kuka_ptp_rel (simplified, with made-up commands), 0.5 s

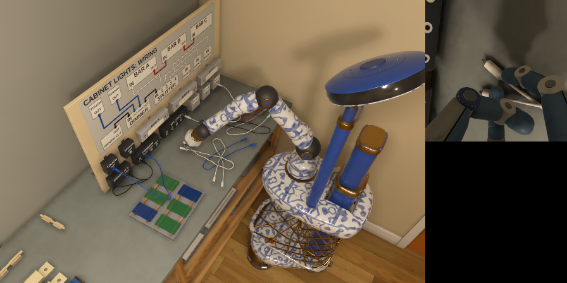R joints -17 35 14 100 -62 35 -88, 619 185 33, 55 -15 -82, -79 22 -57, 24, tips 0 28 102, 13 8 146, -13 8 146. Torso joints 478. Base. Camera -131 1059 1360, 37 -54 -76, -83 -56 0

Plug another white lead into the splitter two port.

PTP_REL {A1 -0.80, A2 2.15, A3 -1.55, A4 -0.15, A5 -2.66, A6 -2.12, A7 2.62}
GRIP(24.3)
SET_middle({middle_x -2.7, middle_y 1.2, middle_z 1.9})
